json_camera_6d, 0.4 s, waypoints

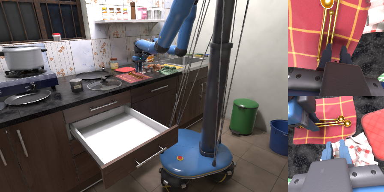R -14 -320 1526, -48 86 -14, -66 -26 71, 19. L -44 -216 1436, 0 91 42, 81 -24 53, 23. Base. Camera 1182, -4 -93 -37
{"right": {"position": [-0.014, -0.320, 1.526], "rotation": [-0.576, -0.432, -0.694, -0.659, -0.257, 0.707], "gripper": 0.019}, "left": {"position": [-0.044, -0.216, 1.436], "rotation": [-0.584, -0.342, 0.736, 0.812, -0.240, 0.532], "gripper": 0.023}, "base": [0.000, 0.000, 0.000]}

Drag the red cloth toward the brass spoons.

{"right": {"position": [-0.014, -0.320, 1.526], "rotation": [-0.576, -0.432, -0.694, -0.659, -0.258, 0.707], "gripper": 0.019}, "left": {"position": [0.032, -0.217, 1.385], "rotation": [-0.568, -0.502, 0.652, 0.816, -0.240, 0.526], "gripper": 0.028}, "base": [0.000, 0.000, 0.000]}
